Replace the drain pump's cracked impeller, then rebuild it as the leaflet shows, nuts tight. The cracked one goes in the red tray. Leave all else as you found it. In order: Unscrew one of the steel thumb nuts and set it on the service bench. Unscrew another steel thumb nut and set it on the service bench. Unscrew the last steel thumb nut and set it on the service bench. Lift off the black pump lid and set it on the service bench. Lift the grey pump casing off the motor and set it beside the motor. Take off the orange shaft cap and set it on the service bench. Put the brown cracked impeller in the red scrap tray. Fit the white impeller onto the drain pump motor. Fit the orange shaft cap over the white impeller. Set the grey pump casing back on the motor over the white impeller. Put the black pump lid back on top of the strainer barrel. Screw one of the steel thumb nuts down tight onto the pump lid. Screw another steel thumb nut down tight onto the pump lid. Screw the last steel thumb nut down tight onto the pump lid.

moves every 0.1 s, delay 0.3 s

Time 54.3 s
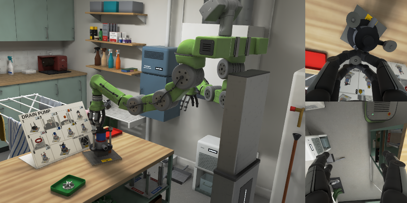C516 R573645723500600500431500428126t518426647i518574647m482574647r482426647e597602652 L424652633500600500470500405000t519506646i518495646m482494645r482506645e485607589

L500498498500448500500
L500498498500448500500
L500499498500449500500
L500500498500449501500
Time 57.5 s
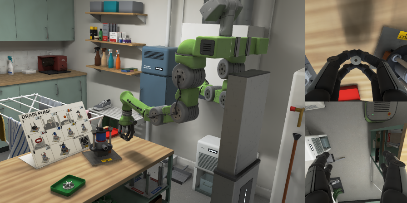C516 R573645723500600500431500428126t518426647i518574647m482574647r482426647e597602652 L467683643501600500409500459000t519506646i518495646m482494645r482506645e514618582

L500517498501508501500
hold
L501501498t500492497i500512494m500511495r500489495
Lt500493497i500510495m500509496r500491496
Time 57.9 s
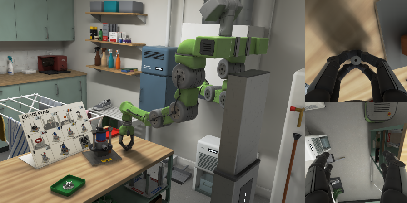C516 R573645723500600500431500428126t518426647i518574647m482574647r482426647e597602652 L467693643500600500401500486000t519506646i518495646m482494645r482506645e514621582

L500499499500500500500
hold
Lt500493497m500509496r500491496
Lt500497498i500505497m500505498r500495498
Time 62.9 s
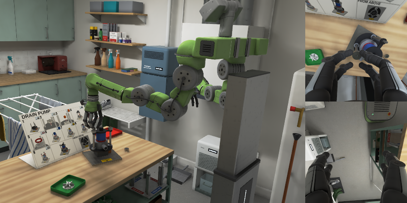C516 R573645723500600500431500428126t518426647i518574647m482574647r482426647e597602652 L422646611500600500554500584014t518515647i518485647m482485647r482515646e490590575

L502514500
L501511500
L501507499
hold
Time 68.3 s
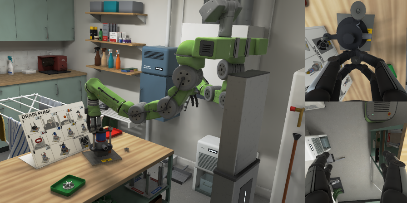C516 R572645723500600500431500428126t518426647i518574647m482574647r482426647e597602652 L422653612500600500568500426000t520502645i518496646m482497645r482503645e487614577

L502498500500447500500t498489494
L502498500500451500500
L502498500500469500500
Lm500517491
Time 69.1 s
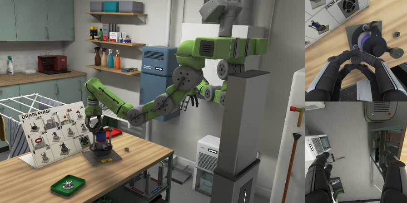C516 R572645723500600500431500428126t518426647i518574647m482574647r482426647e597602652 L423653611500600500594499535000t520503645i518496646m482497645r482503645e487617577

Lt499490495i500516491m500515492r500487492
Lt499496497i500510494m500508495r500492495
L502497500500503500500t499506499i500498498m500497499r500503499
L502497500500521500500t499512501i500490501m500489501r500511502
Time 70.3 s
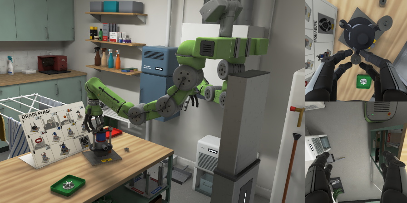C516 R573645723500600500431500428126t518426647i518574647m482574647r482426647e597602652 L423652612500600500581500441016t518516647i518484647m482483647r482516647e487614577

L501499499500552500500
L501499499500552500500
L501500499500552500500
L501499499500552501500
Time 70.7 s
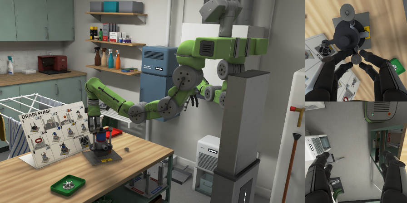C516 R573645723500600500431500428126t518426647i518574647m482574647r482426647e597602652 L423652612500600500516500401014t519515647i518485647m482485647r482516647e488612577

L501499499500552500500
L501499499500552500500
L501498499500552500500
L501499499500552500500
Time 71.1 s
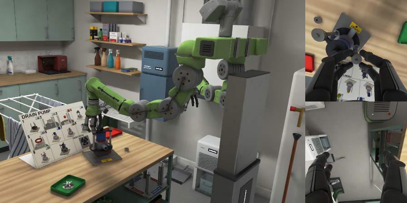C516 R573645723500600500431500428126t518426647i518574647m482574647r482426647e597602652 L423652612500600500434500425014t519515647i518485647m482485647r482516647e489609576

L501499499500552500500
L501499499500552500500
L501499499501552500500
L501500499501552500500
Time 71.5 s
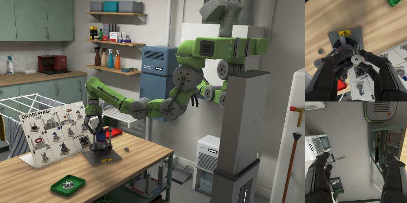C516 R573645723500600500431500428126t518426647i518574647m482574647r482426647e597602652 L423652612500600500401500484014t519515647i518485647m482485647r482516647e489606576

L501499499500552501500e502489500
L501499499500552501500
L501499499500552500500
L501500499500552500500
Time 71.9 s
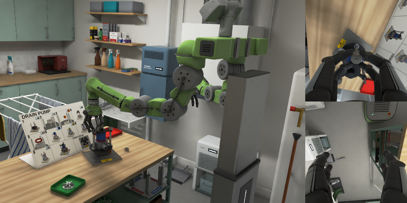C516 R573645723500600500431500428126t518426647i518574647m482574647r482426647e597602652 L423652612501600500418500558014t519515647i518485647m482485647r482516647e490602576

L501499499501552500500
L501500499500552500500
L500499499500552500500
L501499500500552500500
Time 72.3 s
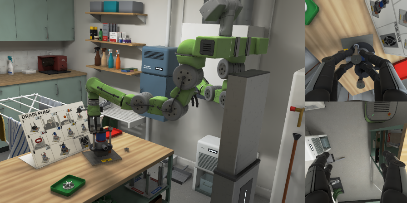C516 R573645723500600500431500428126t518426647i518574647m482574647r482426647e597601652 L423652612500600500483500599014t519515647i518485647m482485647r482516647e491598575

L501499499501548500500
L501499499501531500500
hold
hold
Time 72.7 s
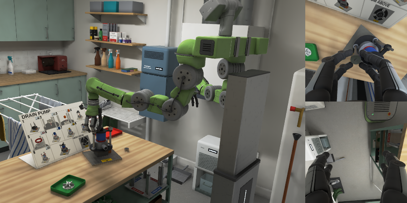C516 R573645723500600500431500428126t518426647i518574647m482574647r482426647e597601652 L423652612500600500563500578014t519515647i518485647m482485647r482516647e491595575

hold
hold
L501500499
hold
hold
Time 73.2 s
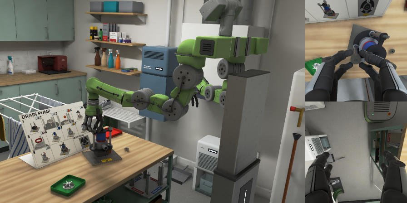C516 R573645723500600500431500428126t518426647i518574647m482574647r482426647e597601652 L423652612500600500570500571014t519515647i518485647m482485647r482516647e491594575

hold
Lt500495500i500505500m500506500r500495500
L501500499500499500500
L501500499500498500500t500495500i500505500m500506500r500495500
L501499499t500495500i500506500m500506500r500495500
L501499499500498500500t500495500i500506500m500501499r500495500
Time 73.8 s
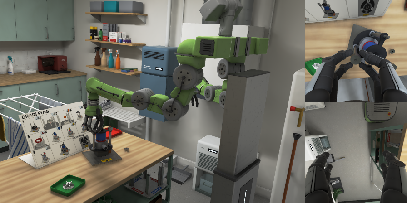C516 R573645723500600500431500428126t518426647i518574647m482574647r482426647e597601652 L423652612500600500570500571010t519513647i518487647m482487647r482514647e491595575

L501499499500494500500t500500499i500501500r500495500
L501499499500476500500t500497499i500504498m500506498r500497499
L501499499500456500500t500493497i500510495m500513496r500492496
L501499499500446500500t500489496i500516493m500518493r500487493
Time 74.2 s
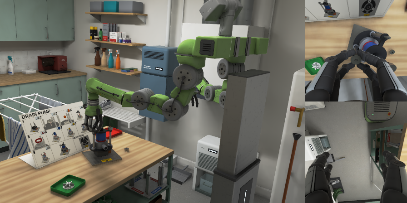C516 R572645723500600500431500428126t518426647i518574647m482574647r482426647e597601652 L423652612500600500567500574001t519508647i518491648m482490647r482509647e491595575

L501499499500444500500t500489495i500516492m500518492r500485492
L501499500500444500500i500514493m500517492
L501498500500444500500t499491495
L501498500499444500500
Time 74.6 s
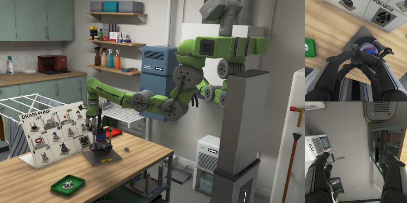C516 R572645723500600500431500428126t518426647i518574647m482574647r482426647e597601652 L423653611500600500499500600000t519504645i518497645m482496646r482504645e491599575

L501498500499445500500
L500498500500444501500t499491496i500513493
L500498499500444501500
L501498499500444500500
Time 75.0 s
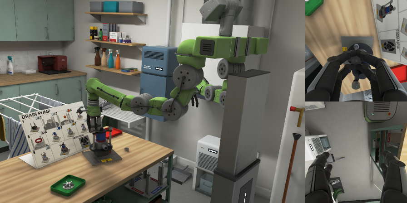C516 R573645723500600500431500428126t518426647i518574647m482574647r482426647e597601652 L423653611500600500433501574000t519504645i518497645m482497646r482503645e490603576

L500498499500444500500i500514493r500488494
L500499499500444500500
L500499499500444500500m500515492
L500499499500444500500t499491495
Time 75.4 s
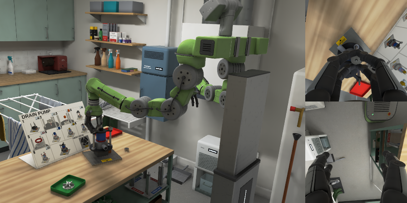C516 R573645723500600500431500428126t518426647i518574647m482574647r482426647e597601652 L423653612500600500400500500000t520504646i518497645m482497646r482503644e489606576

L500499498500445500500r500487494
L501498498500444500500
L501499498500444500500
L501499499500444500500
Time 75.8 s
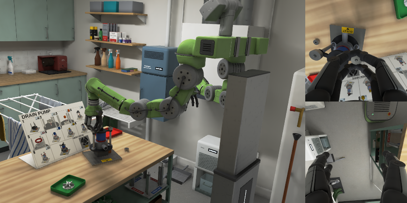C516 R573645723500600500431500428126t518426647i518574647m482574647r482426647e597601652 L423653612500600500433500426000t520504646i518497645m482496646r482503645e489610576

L501498499500444500500
L501499498500444500500
L501499498500444500500
L501499499500444500500
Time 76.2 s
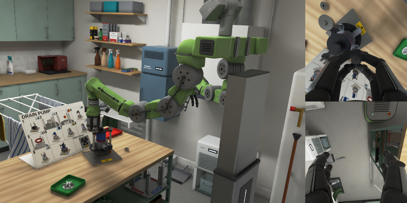C516 R573645723500600500431500428126t518426647i518574647m482574647r482426647e597601652 L423652612500600500521500402000t520504646i518497645m482496646r482502645e488613577

L501499499500445500500
L501499499500444500500
L501499499500444500500
L502498499500444500500
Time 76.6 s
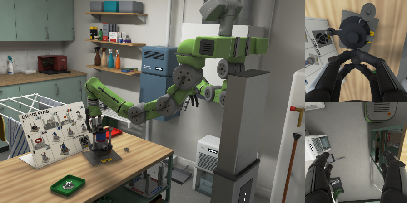C516 R573645723500600500431500428126t518426647i518574647m482574647r482426647e597601652 L422652612500600500581500441000t520505646i518497645m482496646r482502645e487615577

L502499499500448500500
L501499499500468500500
L502499499500489500500
hold
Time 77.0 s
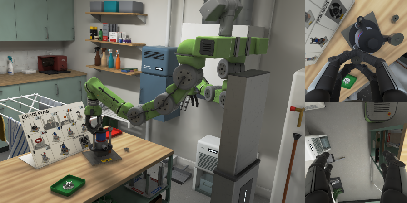C516 R572645723500600500431500428126t518426647i518574647m482574647r482426647e597601652 L422652611500600500598500520000t520505646i518497645m482496646r482502645e486616577

hold
L501498499501499500500r500488494
L501498499501502500500t499495497i500507496m500510495r500494496
L501498499500521501500t499504500i500496500m500498499r500505500
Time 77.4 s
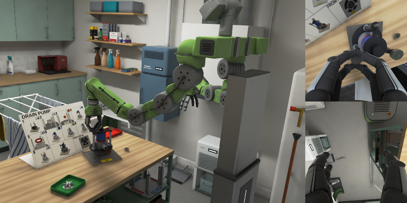C516 R572645723500600500431500428126t518426647i518574647m482574647r482426647e597601652 L422652611500600499593500538000t520504646i518497645m482496646r482502645e486617577

L502498500500541501500t499510501i500489501m500489500r500512501
L502497500500551500500t499511502i500487502m500487501r500512502
L502498499500552500500t499509502i500489502m500487502r500511502e501491500
L501499499500552500500t500503500i500494501m500492501r500505501
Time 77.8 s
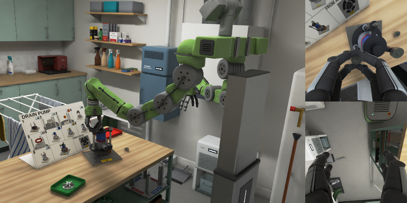C516 R572645723500600500431500428126t518426647i518574647m482574647r482426647e597601652 L422652611500600500600500509000t519508646i518493645m482495645r482507645e487616577

L501500499500552500500i500499500m500498500r500501500
L501499499500552500500t500499500m500501500r500499500
L501499499500552500500t500499500m500502500
L501499499500552500500i500501500m500502500r500499500
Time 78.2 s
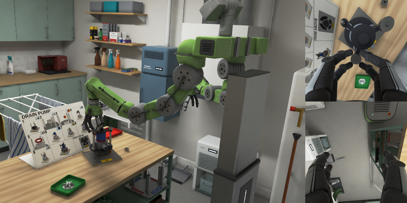C516 R573645723500600500431500428126t518426647i518574647m482574647r482426647e597601652 L423652612500600500577500436016t519516647i518484647m482482647r482517647e488613577

L501499499500552500500
L501499499500552500500
L501500498500552500500
L501499499500552500500
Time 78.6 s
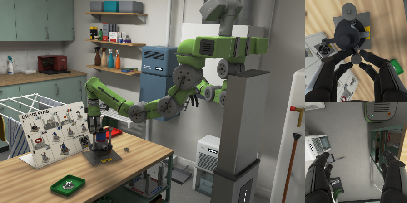C516 R572645723500600500431500428126t518426647i518574647m482574647r482426647e597601652 L423652612500600500519500402015t519515647i518484647m482484647r482516647e488611577

L501499499500552500500
L501499499500552500500
L501499499500552500500
L501499499500552500500
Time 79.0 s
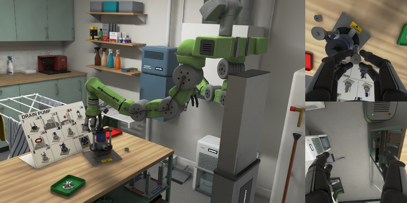C516 R573645723500600500431500428126t518426647i518574647m482574647r482426647e597601652 L423652611500600500445500417014t519515647i518485647m482485646r482515647e489608576

L501499499500552500500
L501499500501552500500
L501499499501552501500
L501499499500552501500
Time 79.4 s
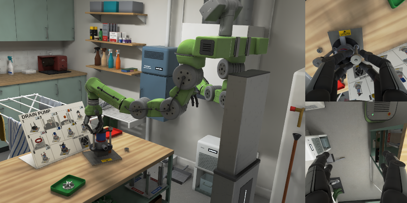C516 R573645723500600500431500428126t518426647i518574647m482574647r482426647e597601652 L423652611500600500402500480014t519515647i518485647m482485646r482515647e489605576

L501499499500552500500
L501499499500552500500
L501500499500552500500
L501500499500552500500
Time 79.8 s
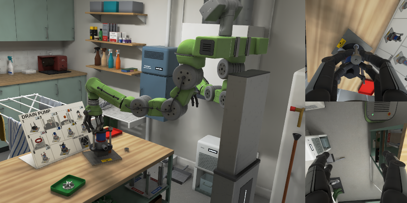C516 R573645723500600500431500428126t518426647i518574647m482574647r482426647e597601652 L423652611500600500416500555014t519515647i518485647m482485646r482515647e490602576

L501499499500552500500
L501499499500552500500
L501500499501552500500e501488500
L501500499501552500500
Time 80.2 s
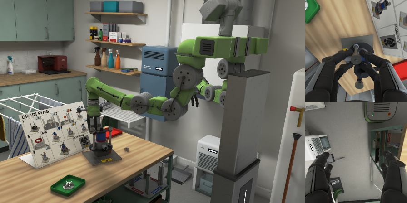C516 R573645723500600500431500428126t518426647i518574647m482574647r482426647e597601652 L423652611500600500488500599014t519515647i518485647m482485646r482515647e490599575

L501499499500549500500
L501499499500531501500
hold
hold
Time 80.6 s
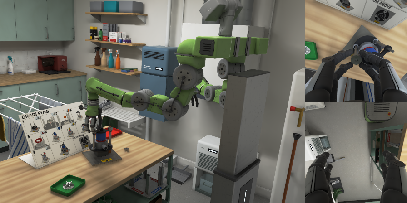C516 R573645723500600500431500428126t518426647i518574647m482574647r482426647e597601652 L423652611500600500560500580014t519515647i518485647m482485646r482515647e491594575

L501499499500500500500
hold
hold
L500499499500499500500t500497500i500503500m500502500r500497500
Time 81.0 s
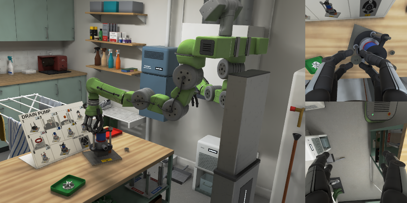C516 R573645723500600500431500428126t518426647i518574647m482574647r482426647e597601652 L423652611500600500568500573014t519515647i518485647m482485646r482515647e491594575

Lt500495500i500505500m500505500r500495500
L501499499500498500500t500495500i500505500r500495500
Lt500495500i500506500m500505500r500495500
L501499499500498500500t500495500i500506500m500505500r500495500
L501499499500495500500t500495500i500506500m500505500r500495500
L501499499500476500500t500496500i500502500m500505500r500495500
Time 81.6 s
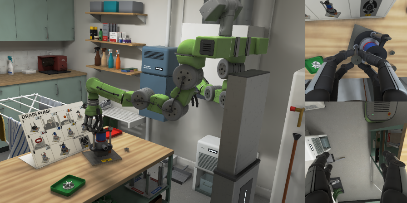C516 R573645723500600500431500428126t518426647i518574647m482574647r482426647e597601652 L423652611500600500566500575005t519510647i518489647m482489647r482511647e491594575

L501499499500456500500t500494498i500508497m500507497r500492497
L501500499500446500500t500489495i500515493m500514494r500486494
L501500499500444500500t500487494i500518491m500517492r500484492
L501499499500444500500t500487493i500519490m500518491r500483491
